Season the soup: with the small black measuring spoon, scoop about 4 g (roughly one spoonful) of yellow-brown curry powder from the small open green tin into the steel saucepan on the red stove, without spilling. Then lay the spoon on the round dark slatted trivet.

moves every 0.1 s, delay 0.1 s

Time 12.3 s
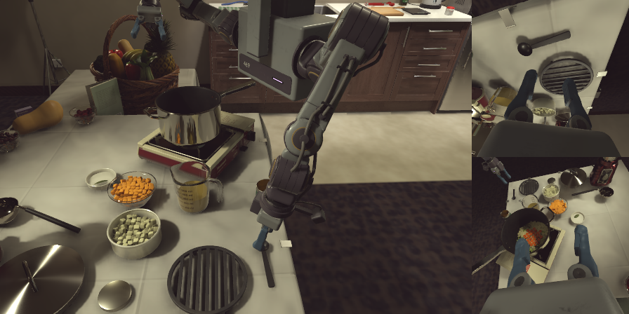C535 R440571512503559419401491490072e465565601 L522639373480598509453498412037e559540401

L503512499504526505500
L504511499504526504500
L504511499504526504500
L504511499504526504500
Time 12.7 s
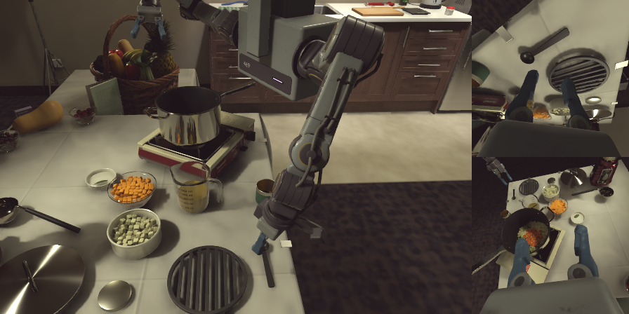C535 R440571512503559419401491490072e465565601 L523643372479596519430499428037e557545399

L503511499505526503496
L503510499505526503500
L503510499505525502495
L503510500506525502500
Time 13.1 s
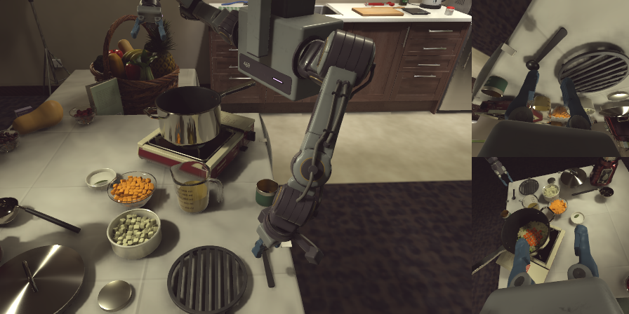C535 R440571512503559419401491490072e465565601 L524646372483594529413500450032e554550397

L503509500506525502500
L503509500505524502500
L502508500504521501496
L502511500503516501500
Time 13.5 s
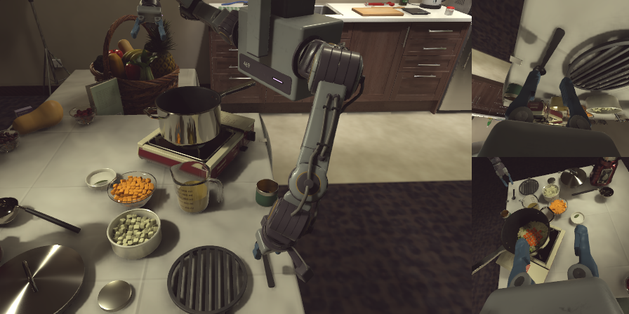C535 R440571512503559419401491490072e465565601 L524649372490592539403500475031e550557396

L502512500
L502511500501505500500
L501508499
hold
